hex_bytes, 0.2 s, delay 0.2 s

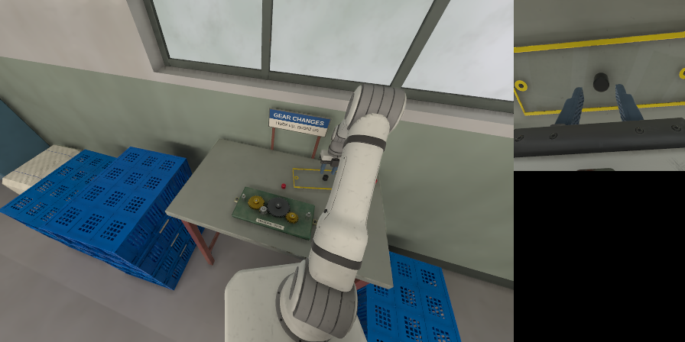R 347 690 622, -1 100 -1, 100 1 -6, 44. Base. Camera 753, 0 74 67, 100 0 0

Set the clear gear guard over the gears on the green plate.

80180281C80080080099E800800800
